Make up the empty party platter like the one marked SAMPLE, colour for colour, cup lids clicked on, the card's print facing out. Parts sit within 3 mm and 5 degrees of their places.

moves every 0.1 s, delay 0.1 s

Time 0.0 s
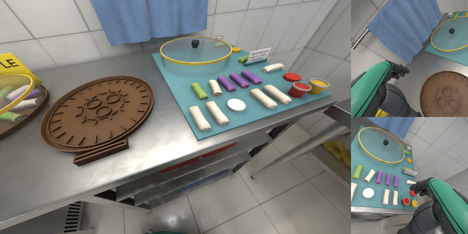C550 R560500288500600500511500599096t515488623i521606624m504606625r487607622l472604602e618502229 L439477309500600500490500400096t515512623i521394624m504394625r487393622l472396602e392495258 E506523

hold
E490505
E465517
E432533
E406546
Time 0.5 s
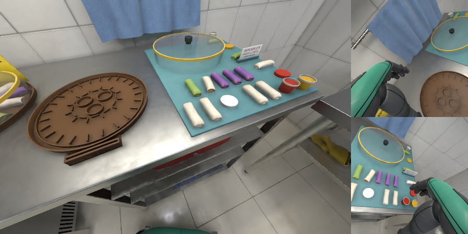C552 R555500292500600500504500600096t515488623i521606624m504606625r487607622l472604602e617501237 L434476305500600500497500400096t515512623i521394624m504394625r487393622l472396602e390494251 E502525

E396551
E407546
E437531
hold
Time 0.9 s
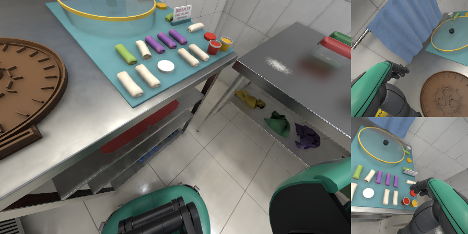C561 R526497311500600500467500594096t515488623i521606624m504606625r487607622l472604602e604498282 L408474279500600500534500406096t515512623i521394624m504394625r487393622l472396602e387491212 E478536

hold
hold
hold
hold
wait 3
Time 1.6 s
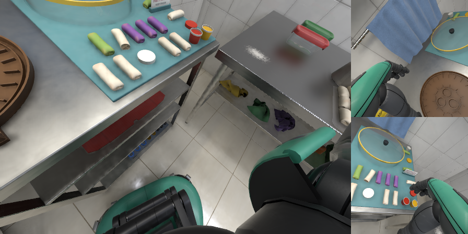C561 R520497313500600500461500592096t515488623i521606624m504606625r487607622l472604602e600498290 L405473273500600500540500408096t515512623i521394624m504394625r487393622l472396602e388491205 E474538

Ri501500500m501500500r500484501l500495502
Ri502500500r500456492l502471507
Ri502500500m502500500r502438465l506443491
Rr503454448l507443463
Rl504469455
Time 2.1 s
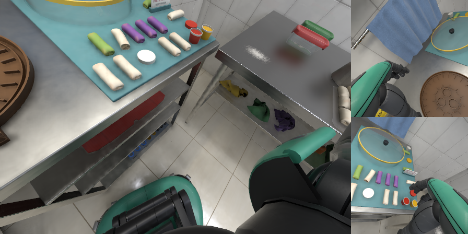C561 R520497313500600500461500592096t515488623i523605624m505606625r488559611l474571608e600498290 L405473273500600500540500408096t515512623i521394624m504394625r487393622l472396602e388491205 E474538

Rl501493468
Rl500500490
R500499500r500501496l501500495 L500499500
R501495499 L501495498
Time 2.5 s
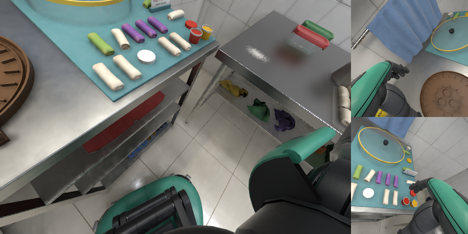C561 R520497313500600500461500592096t515488623i523606624m506606625r490540570l479538562e600498290 L405473273500600500540500408096t515512623i521394624m504394625r487393622l472396602e389491205 E474538

R501487497501500500500r500500498l500500498e495497506 L502487496501500500500e502489497
R501479496r500500499e492492508 L502478496e502481496
R502472496501500501500e492485506 L502472496501500501500e503476498
R502472498e493482503 L501473497e504476501
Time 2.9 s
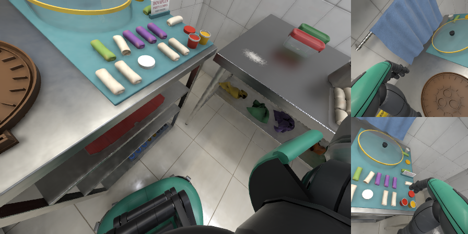C560 R519496314500600501460499592096t515488623i523606624m506606625r490540567l479539560e597501294 L404473274500600501540501409096t515512623i521394624m504394625r487393622l472396602e389491206 E474539

R500477500e495482500 L500477499e503479500
R499481501l500501500e497483499 L499481501500500500500e502481500
R499480501e497482498 L499480501e502481500
R500480500e498482497 L500480500e503480499
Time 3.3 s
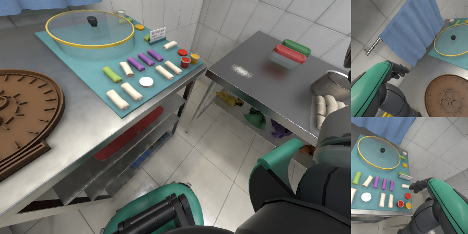C557 R516500320499600501459498591096t515488623i523606624m506606625r490540566l478539560e591508302 L401476278500600501541501409096t515512623i521394624m504394625r487393622l472396602e388496211 E474538

R500482500e498484498 L500482500e503482499
R500484501e497486498 L500484502e502484500
R499482502e495486499 L499483503e503482501
R499483502e494487499 L499484503499500500500e503482500
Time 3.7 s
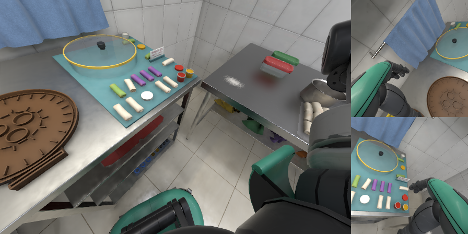C554 R513504326499600501458499591096t515488623i523606624m506606625r490540566l478539560e587513307 L399481283500600501542501409096t515512623i521394624m504394625r487393622l472396602e387500215 E474538

R499489501500500499500e497490498 L499489502499500499500e501485496
R499496502e497497500 L499496502
Re497503502 L499501502
R499502502499500500500
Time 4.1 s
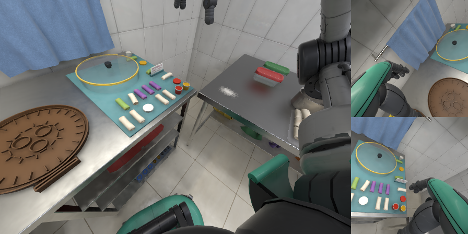C551 R509511332500600501458499591096t515488623i523606624m506606625r490540566l478539560e583520312 L396487288500600500543500410096t515512623i521394624m504394625r487393622l472396602e386505219 E474538

R500498501
hold
R501498498t500502500i500495501m500498500 L501498497
R501505504t500507501i500490501m500493500e506500497 L496501493500499500500e498499493
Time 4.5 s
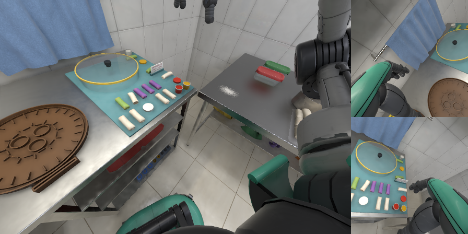C552 R510510332500600500458500591096t515488623i523606624m506606625r490540566l478539560e582520312 L396487288500600500543500410096t515512623i521394624m504394625r487393622l472396602e386505218 E474538

R500514512t500512501i500486501m500488500e513501494 L490506489e494505485
R501524521t500514501i501488500m500488500e519502490 L482512482500498500500e491511477
R502532529t500511500i501489500m500488500e520508490 L475517474500496500500
R502539536t500510500i500490500m500488500e517515492 L471521467500494500500
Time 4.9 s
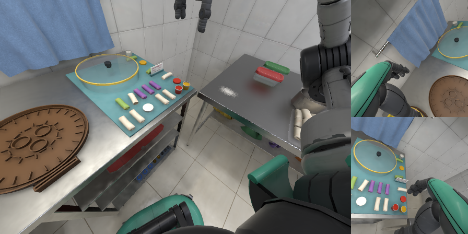C552 R510518339500600500458500591074t515502625i524589626m506593625r490540566l478539560e589522309 L390491282500600500545500411096t515512623i521394624m504394625r487393622l472396602e382510209 E474538

R502545540t500506500i500495500m500489500e512517494 L470523463500493500500
R503548542t500506500i500496500m500495500e510520495 L472523461500492500500
R503548543t500504500m500497500 L474524459499491500500
R503547544t500501500i500499500 L477524457499491500500
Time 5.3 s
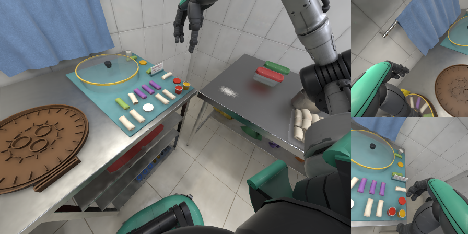C552 R511535354500600500458500591057t515510624i524582626m506582625r490540566l478539560e593528308 L379500269500600501553501415096t515512623i521394624m504394625r487393622l472396602e380517195 E474538

R503547544t500507499i499496499m500495499r500500498l501500499 L479525456499491500500
R503548543t500501500i500499500m500499500r500500499l501500500 L482525454500492500500
R502548543t500501500i500501500 L486524453500492500500
R502544540r500500501 L490522456500493500500
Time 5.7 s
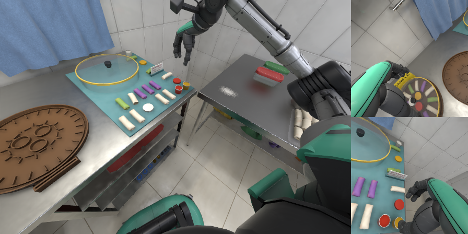C552 R512556372501600500458500591049t515515624i523578625m506579625r490540565l479539559e592535308 L370511250500600500564500423096t515512623i521394624m504394625r487393622l472396602e384525173 E474538

R502539536501501501500i500501500 L492520461500495500500
R502531528 L494515469499497500500e518512472
R501522519 L496510478499498500500e512509484
R500511510 L498505488
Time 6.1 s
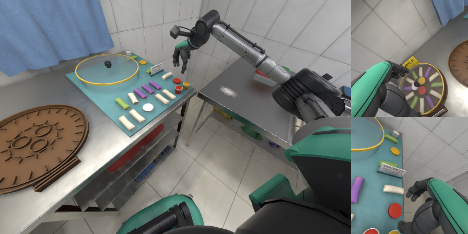C552 R513573387500600500458500591052t515514624i524580625m506580625r490540566l479539559e587541310 L366520233499600500570500429096t515512623i521394624m504394625r487393622l472396602e393531156 E474538

R500504504
R500499501
hold
L500500500
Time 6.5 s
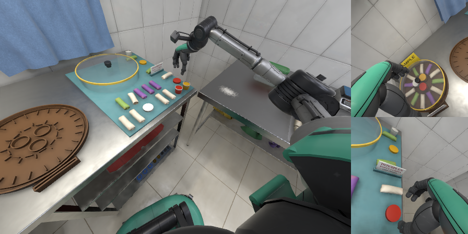C552 R513576390500600500458500591052t515514624i524580625m506580625r490540566l479539559e586542311 L366521230499600500571500429096t515512623i521394624m504394625r487393622l472396602e395532153 E474538

hold
hold
R500498500
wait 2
R500500499
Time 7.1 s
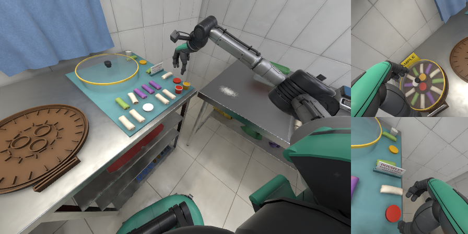C552 R513576390500600501458499591052t515514624i524580625m506580625r490540566l479539559e586542311 L366521230499600500571500429096t515512623i521394624m504394625r487393622l472396602e395532153 E474538

hold
R500502500
R499508500
R499515500
R499520500500499500500e501502499
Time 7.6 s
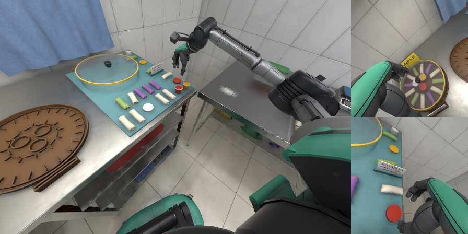C552 R513577390500600501458500591052t515514624i524580625m506580625r490540566l479539559e586542311 L366521230499600500571500429096t515512623i521394624m504394625r487393622l472396602e395532153 E474538

R500522500
R500521500
R500520499
R500516499500500499500
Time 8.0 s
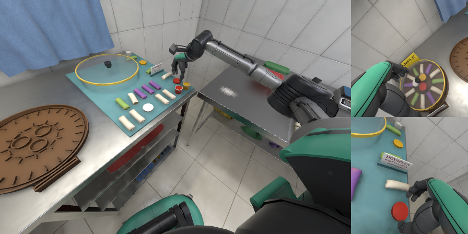C552 R513587390500600500457500590052t515514624i524580625m506580625r490540566l479539559e586544310 L366522230499600500571500429096t515512623i521394624m504394625r487393622l472396602e395532153 E474538

R500512500
R500508500
R500506500
hold
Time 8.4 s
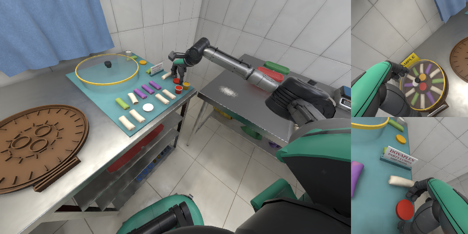C552 R513591390501600501457500590051t515514624i524580625m506579625r490540566l479539559e586546310 L366522230499600500571500429096t515512623i521394624m504394625r487393622l472396602e395532153 E474538

R501506500m501501500
hold
Rm501502500
R501505500
R501503500
R501501500t500504500i500496500m499496500
Rt500505500i500495500
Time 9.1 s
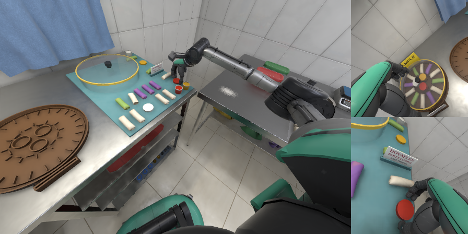C551 R513591390501600501457500590052t515514624i524580625m507581625r490540566l479539559e586546310 L366522230499600500571500429096t515512623i521394624m504394625r487393622l472396602e395532154 E474538

Rm500495500
Rt500504500i500495500m500496500
Rt500504500i500495500m500496500
Rt500504500i500495500m500496500
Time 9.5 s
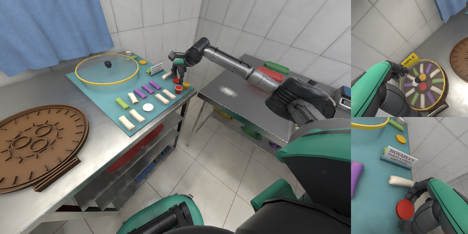C552 R513591390501600501457500590043t515517624i524576625m506575625r490540566l479539559e586546310 L366522230499600500571500429096t515512623i521394624m504394625r487393622l472396602e395532153 E474538

Rt500501500i500499500m500496500
Rt500499500m500496500
Rt500504500i500498500m500499500r500500499
Rt501507499i500497499r500500497l500500497
hold
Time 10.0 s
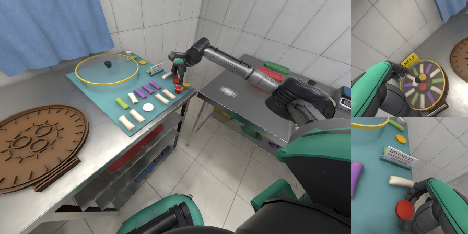C552 R513591390501600501457500590040t515517624i524573625m506571625r490540566l479539559e586546310 L366522230499600500571500429096t515512623i521394624m504394625r487393622l472396602e395532153 E474538

Rt500507499i499496499m500498499r500500497
R500502500r500500497l500500498
hold
Rr500501498l500501498
R501498500
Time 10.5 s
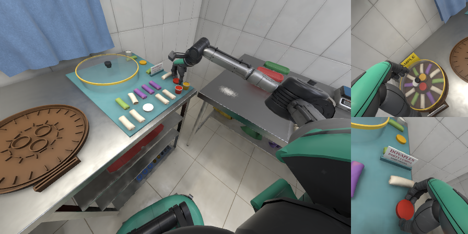C552 R513591390501600500457500590039t515518624i523573625m506572625r490540561l479540555e586546310 L366522230499600500571500429096t515512623i521394624m504394625r487393622l472396602e395532153 E474538

R501488499
R501476494r499501498l500500499
R501469481
R501471469
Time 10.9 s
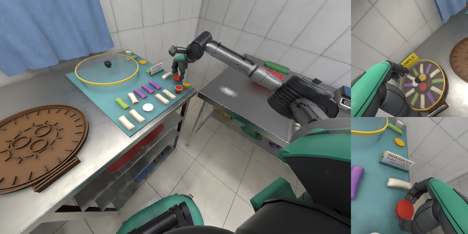C552 R513585388501600501457500590039t515518624i523573625m506572625r490542559l478540554e587544309 L366521230499600500571500429096t515512623i521394624m504394625r487393622l472396602e395532153 E474538

R502479460
R502488459
R502493466
R501495477
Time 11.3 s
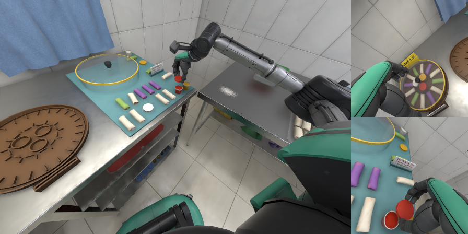C552 R514577372501600501458499591039t515518624i523573625m506572625r490542559l478540554e595541305 L366522230499600500571500429096t515512623i521394624m504394625r487393622l472396602e395532153 E474538

R501497488
hold
hold
hold
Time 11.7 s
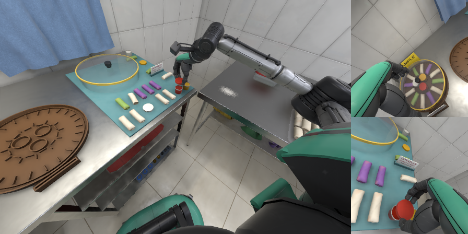C552 R514575367501600501458499591039t515518624i523573625m506572625r490542559l478540554e598540303 L366522230499600500571500429096t515512623i521394624m504394625r487393622l472396602e395532153 E474538

R500507501
R500513501
R500517501499500501500
R501517501e501500499
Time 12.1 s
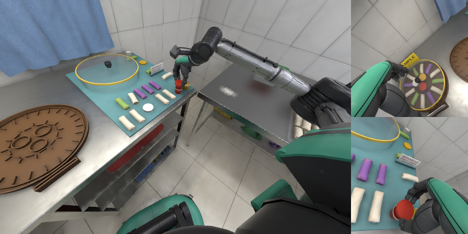C552 R514579368501600500457500590039t515518624i523573625m506572625r490542559l478540554e598541303 L366522230499600500571500429096t515512623i521394624m504394625r487393622l472396602e395532153 E474538

R501513500
R500508500
R500506500
R500504500
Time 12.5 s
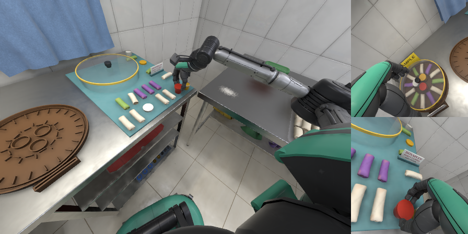C552 R514584368500600500457500590039t515518624i523573625m506572625r490542559l478540554e598541302 L366521230499600500571500429096t515512623i521394624m504394625r487393622l472396602e395532153 E474538

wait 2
Rt501503500i500498500m500499500
R501502500t500499500i500499500m500499500
Ri500501500m500501500
Rt500498500i500502500m500502500
Rt500498500i500503500m500503500
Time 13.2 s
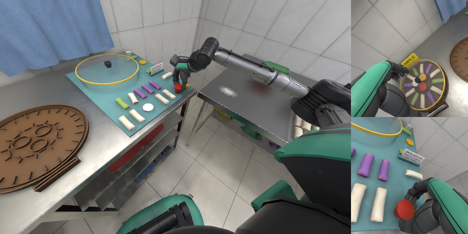C552 R514585368500600500457500590041t514517624i524574625m506572625r490542559l478540554e599541302 L366522230499600500571500429096t515512623i521394624m504394625r487393622l472396602e395532153 E474538

Rt500497500i500503500m500503500
Rt500499500m500504500r500500502l500500501
Ri500502500l500500503
R500499499
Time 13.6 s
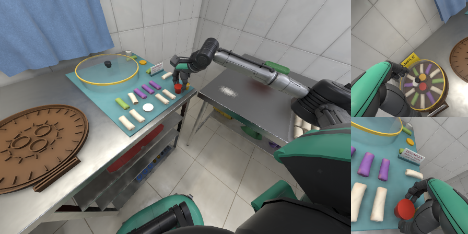C552 R514585368500600500457500590047t514515624i524577625m506577625r490542560l478540554e599541302 L366521230499600500571500429096t515512623i521394624m504394625r487393622l472396602e395532153 E474538

R499498499r500500502
R499495499r500500502l500500502
R500493499r500500502
R501492499r500500502
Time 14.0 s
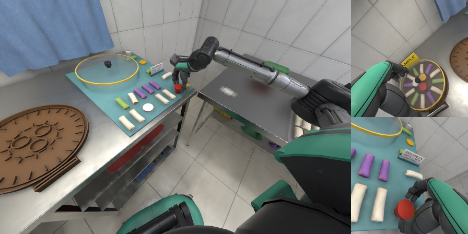C552 R514584368500600500457500591048t514515624i524578625m506578625r490542562l478540557e599541302 L366521230499600500571500429096t515512623i521394624m504394625r487393622l472396602e395532153 E474538

R501493498r500500502l501500501
R500495498
hold
Rr500499501l500499501
